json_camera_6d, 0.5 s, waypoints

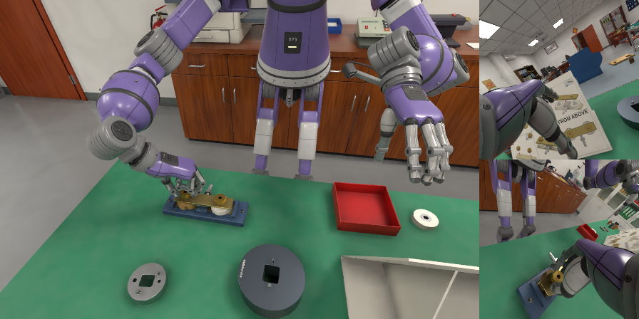R -136 80 642, 4 76 65, 97 -18 15, 23, tips 15 28 124, 24 65 125, 5 66 125, -10 43 55. L 273 9 445, -4 96 27, 0 -27 96, 96, tips 15 12 123, 21 -106 124, 4 -106 125, -13 -107 122. Base. Camera 534, -5 -76 -65
{"right": {"position": [-0.136, 0.080, 0.642], "rotation": [-0.233, -0.624, 0.746, 0.972, -0.182, 0.151], "gripper": 0.023, "thumb": [0.015, 0.028, 0.124], "index": [0.024, 0.065, 0.125], "middle": [0.005, 0.066, 0.125], "ring": [-0.010, 0.043, 0.055]}, "left": {"position": [0.273, 0.009, 0.445], "rotation": [-0.999, -0.034, -0.007, 0.002, -0.271, 0.963], "gripper": 0.096, "thumb": [0.015, 0.012, 0.123], "index": [0.021, -0.106, 0.124], "middle": [0.004, -0.106, 0.125], "ring": [-0.013, -0.107, 0.122]}, "base": [0.000, 0.000, 0.000]}

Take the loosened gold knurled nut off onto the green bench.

{"right": {"position": [-0.138, 0.080, 0.642], "rotation": [0.637, -0.522, 0.567, 0.770, 0.395, -0.502], "gripper": 0.032, "thumb": [0.015, 0.023, 0.124], "index": [0.024, 0.070, 0.125], "middle": [0.005, 0.070, 0.125], "ring": [-0.010, 0.042, 0.058]}, "left": {"position": [0.273, 0.009, 0.444], "rotation": [-0.999, -0.034, -0.007, 0.002, -0.270, 0.963], "gripper": 0.096, "thumb": [0.015, 0.012, 0.123], "index": [0.021, -0.106, 0.124], "middle": [0.004, -0.106, 0.125], "ring": [-0.013, -0.107, 0.122]}, "base": [0.000, 0.000, 0.000]}
